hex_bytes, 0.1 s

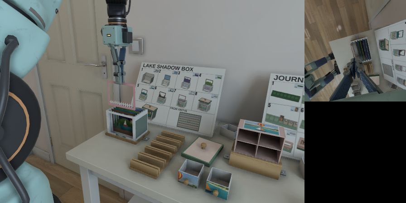R -119 155 702, 0 100 -2, 48 2 88, 1. Base. Camera 400, 0 33 95, 100 -1 0

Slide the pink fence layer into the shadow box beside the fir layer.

7FF80A80D800800800FFE800800800
